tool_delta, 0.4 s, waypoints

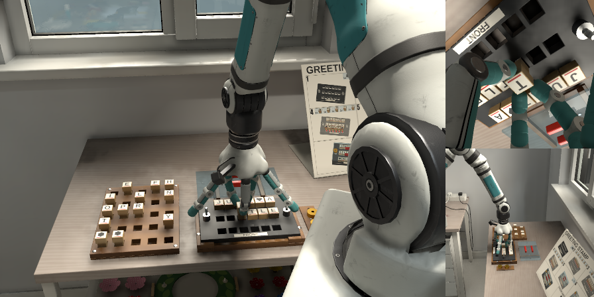R 39 552 758, 0 100 0, -7 0 100, 23, tips 0 -20 147, 108 -35 134, 11 16 147, -12 16 147, -106 -35 135. Base. Camera 1350, 0 48 88, 100 1 0

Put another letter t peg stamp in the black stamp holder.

R500500519500500498496t500502499i500500500m499498500r501498499l498499499 B500500500
